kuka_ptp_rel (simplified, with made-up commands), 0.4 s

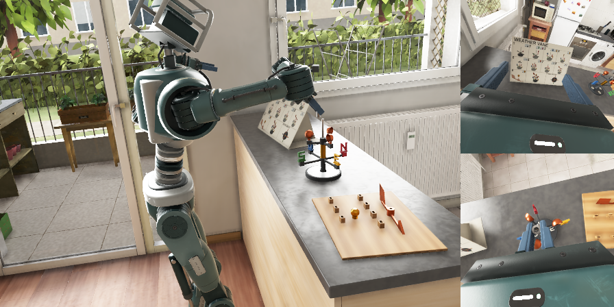R joints 102 25 -93 106 -117 85 85, 532 -61 254, 62 -4 -79, -6 -100 0, 14. L joints -42 45 96 118 104 -73 159, 275 554 371, 95 -7 -29, -7 -100 0, 110. Torso joints 482. Base. Camera -75 -1347 612, 19 92 -33, 97 -23 -9

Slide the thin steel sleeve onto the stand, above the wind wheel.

R: PTP_REL {A1 -0.86, A2 -0.36, A3 -0.37, A4 -2.75, A5 -0.73, A6 -1.55, A7 -1.85}
R: GRIP(0.3)
